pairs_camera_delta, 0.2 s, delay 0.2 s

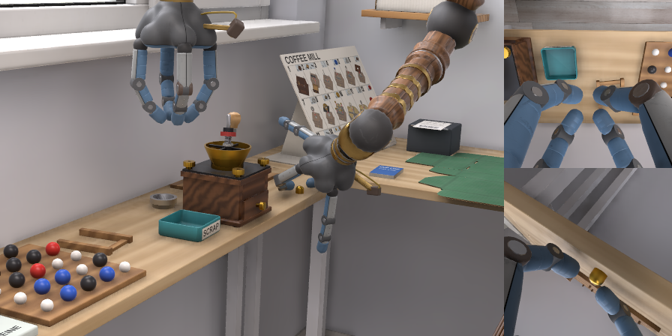R 100 38 1811, -44 38 81, -86 9 -50, 34, tips 0 -27 163, 146 0 157, 0 27 163, -146 0 158. L -128 -92 1381, -4 97 22, 32 22 -92, 25, tips 0 22 179, 22 0 179, 0 -22 179, -22 0 179. Camera 461, 4 -97 -23

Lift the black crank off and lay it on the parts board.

R: position x=+1 y=-10 z=-5 rotation rx=-20.8 ry=+2.0 rz=-12.1 grip=+1 thumb thumb_x=+0 thumb_y=+0 thumb_z=+0 index index_x=-1 index_y=+0 index_z=+1 middle middle_x=+0 middle_y=+0 middle_z=+0 ring ring_x=+0 ring_y=+0 ring_z=+0 | L: position x=+0 y=+0 z=+0 thumb thumb_x=+0 thumb_y=+0 thumb_z=+0 index index_x=+0 index_y=+0 index_z=+0 middle middle_x=+0 middle_y=+0 middle_z=+0 ring ring_x=-1 ring_y=+0 ring_z=+0
